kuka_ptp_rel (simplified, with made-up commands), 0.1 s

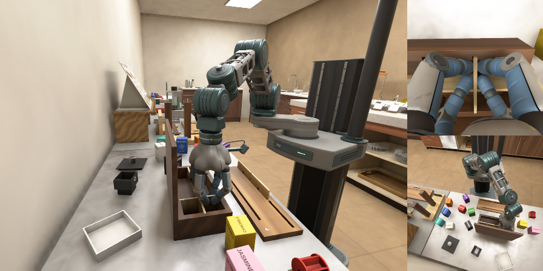R joints 43 -70 49 75 -2 55 1, 609 110 59, 1 3 -100, 89 46 2, 14, tips 0 -16 156, 17 0 156, 0 17 156, -16 0 156. Torso joints 574. Camera 870 507 376, -49 -82 -28, -86 51 2

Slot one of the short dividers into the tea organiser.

GRIP(30.4)
SET_index({index_x 2.1, index_y 0.0, index_z 0.0})
SET_middle({middle_x 0.0, middle_y 1.5, middle_z 0.4})
